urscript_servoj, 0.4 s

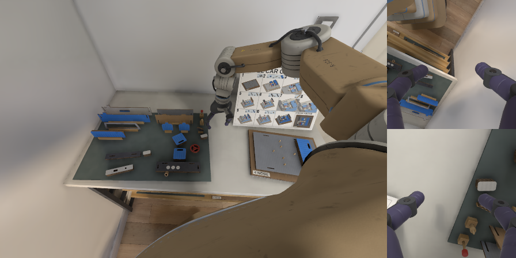R joints 88 42 -113 75 -68 7 52, 417 -381 93, -5 1 -100, 30 95 0, 69, tips 0 -43 146, 0 43 147. L joints 11 143 48 130 -76 74 69, 181 300 502, 0 0 -100, 4 100 0, 60, tips 0 39 146, 0 -38 146. Torso joints 587. Base. Head -31 52. Camera 83 -37 650, 53 -33 -78, -52 -85 0
servoj([1.5333, 0.7308, -1.9687, 1.3129, -1.1789, 0.1147, 0.9038]) # right
rq_move(116) # right
set_thumb([0.000, -0.043, 0.146]) # right
set_index([0.000, 0.043, 0.147]) # right
servoj([0.1844, 2.4939, 0.8460, 2.2635, -1.3273, 1.2890, 1.2023]) # left
rq_move(134) # left
set_thumb([0.000, 0.039, 0.146]) # left
set_index([0.000, -0.038, 0.146]) # left
set_torso([0.587])
set_base([0.000, 0.000, 0.0000])
set_head([-0.5489, 0.8995])

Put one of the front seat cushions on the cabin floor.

servoj([1.5323, 0.7387, -1.9689, 1.3154, -1.1744, 0.1141, 0.8992]) # right
rq_move(115) # right
servoj([0.1824, 2.4995, 0.8561, 2.2628, -1.3205, 1.2945, 1.2153]) # left
rq_move(133) # left
set_base([0.013, 0.034, 0.0880])
